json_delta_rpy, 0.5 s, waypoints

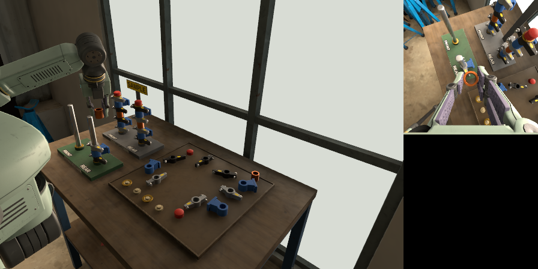R 647 150 1084, 28 32 -90, 75 -66 0, 27. Base. Camera 0 -486 1443, 82 32 -47, 37 -93 2

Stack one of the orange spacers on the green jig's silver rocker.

{"arm": {"position": {"x": 11.0, "y": 58.1, "z": 5.0}, "rotation": {"roll": 0.5, "pitch": 0.0, "yaw": 5.6}, "grip": 0.14}, "base": {"forward": 0.2, "left": 0.1, "turn_left": 0.0}}
